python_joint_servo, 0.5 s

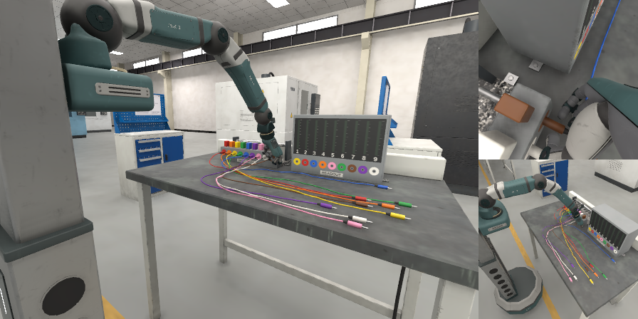R joints 11 76 63 21 95, 750 -95 42, 43 53 -73, 0 -81 -59, 15, tips 17 26 107, 17 67 108, 7 44 69. Torso joints 820. Base. Camera -201 -573 260, 81 56 -20, 57 -82 0
arm.servo_j([0.183, 1.324, 1.104, 0.359, 1.652])
arm.gripper.move(0.015)
arm.move_thumb(0.017, 0.026, 0.107)
arm.move_index(0.017, 0.067, 0.108)
arm.move_middle(0.007, 0.044, 0.069)
torso.move(0.820)
base.move(0.000, 0.000, 0.000)

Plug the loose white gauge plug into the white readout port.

arm.servo_j([0.195, 1.274, 1.179, 0.335, 1.653])
arm.gripper.move(0.012)
arm.move_thumb(0.017, 0.028, 0.106)
arm.move_index(0.017, 0.066, 0.108)
arm.move_middle(0.006, 0.044, 0.073)
